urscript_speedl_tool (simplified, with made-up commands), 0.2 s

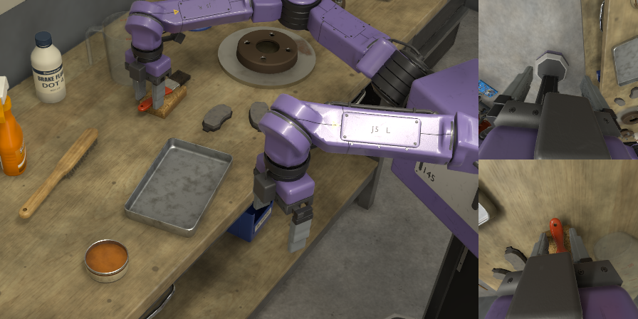R -150 1178 1412, 0 100 0, -82 0 58, 42. L 110 965 857, 0 100 0, -51 0 86, 94. Camera 1225, 3 69 72, 100 -5 0

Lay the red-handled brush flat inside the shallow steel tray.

right: speedl(in_tool([-0.003, -0.003, 0.002, 0.00, 0.00, 0.00]), a=5)
right: rq_move(140)
left: speedl(in_tool([0.000, 0.000, 0.000, 0.00, 0.00, 0.00]), a=5)
left: rq_move(0)
